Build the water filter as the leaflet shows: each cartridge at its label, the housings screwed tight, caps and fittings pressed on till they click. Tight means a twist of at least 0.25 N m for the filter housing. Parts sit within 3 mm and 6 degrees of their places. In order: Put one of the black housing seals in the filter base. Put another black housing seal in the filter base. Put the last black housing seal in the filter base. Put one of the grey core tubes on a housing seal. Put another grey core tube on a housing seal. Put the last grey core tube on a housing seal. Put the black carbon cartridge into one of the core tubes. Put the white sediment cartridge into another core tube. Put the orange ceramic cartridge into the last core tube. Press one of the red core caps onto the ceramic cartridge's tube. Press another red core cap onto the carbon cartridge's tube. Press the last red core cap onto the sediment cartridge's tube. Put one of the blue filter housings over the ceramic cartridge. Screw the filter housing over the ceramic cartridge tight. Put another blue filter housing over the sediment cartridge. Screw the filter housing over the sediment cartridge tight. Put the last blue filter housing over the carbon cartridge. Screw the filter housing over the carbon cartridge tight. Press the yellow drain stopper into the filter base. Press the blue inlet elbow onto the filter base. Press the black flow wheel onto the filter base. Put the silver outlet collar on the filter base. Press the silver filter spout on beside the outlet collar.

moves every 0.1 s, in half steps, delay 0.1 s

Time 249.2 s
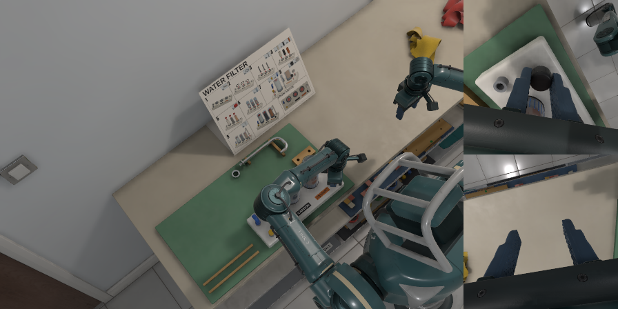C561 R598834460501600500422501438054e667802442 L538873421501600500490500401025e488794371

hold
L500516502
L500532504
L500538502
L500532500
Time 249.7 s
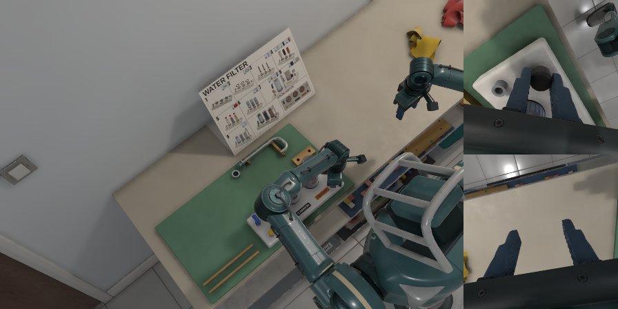C561 R598834460501600500422501438054e667802442 L538877421501600500490500401025e488796371

L500520500
hold
hold
hold
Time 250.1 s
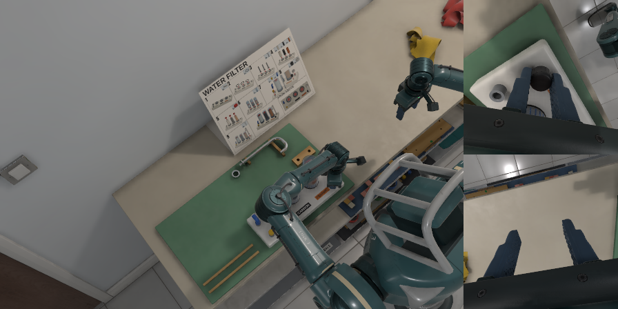C561 R599834460501600500422501438054e667802442 L538878421501600500490500401025e488798372

hold
L500506500
L500496500
L500494500
hold
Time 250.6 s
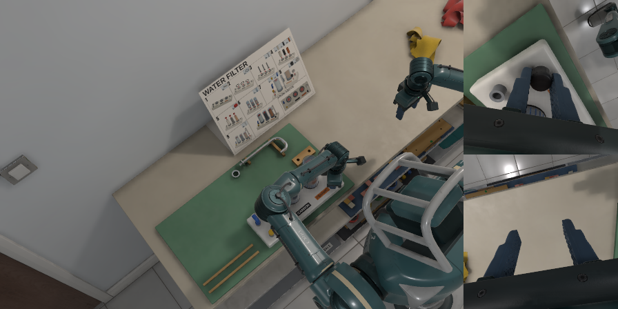C561 R598834460501600500422501438054e667802442 L538878421501600500489500401025e488798371

hold
hold
L500494500500500500517
hold
hold
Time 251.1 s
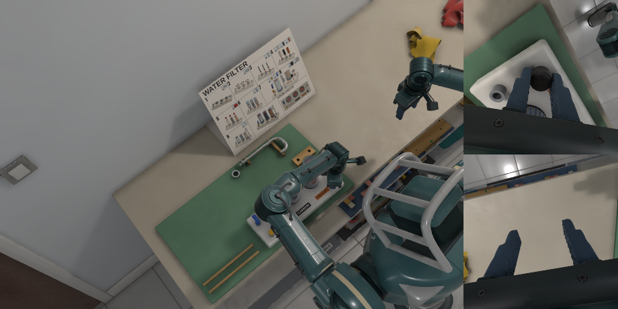C561 R598834460501600500422501438054e667802442 L538878421501600500489500401025e488797371

hold
L500496500
L500476498
L500450496500502500500e498466492
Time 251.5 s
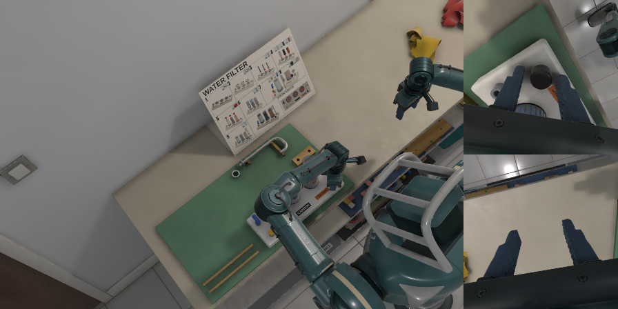C561 R598834460501600500422501438054e667802442 L538877421501600500490500401042e488797371

L498422484500510502500
L496406472500520504500
L490396466502524504500
L480398468502526504500
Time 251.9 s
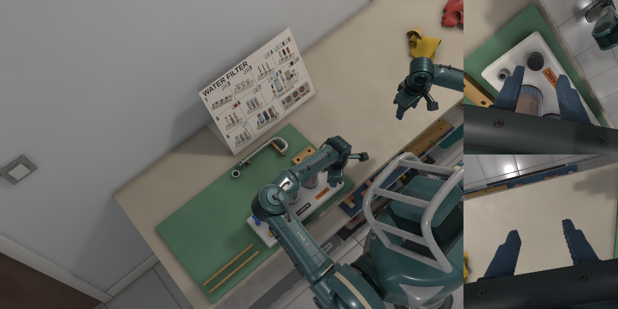C561 R599834460501600500422501438054e667802442 L538863418499600501483500402042e486788368

L462402474500528506500
L446412479500528506500e471456450
L430432489502530506500
L420454499502534506500
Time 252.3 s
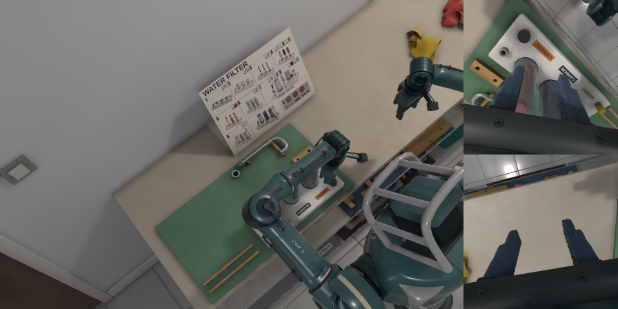C561 R599834460501600500422501438054e667802442 L531842412496600503464501407042e480778358

L408476511504536506500
L400488519504534504500
L394500523504532504500
L392508525504530504500e470520468
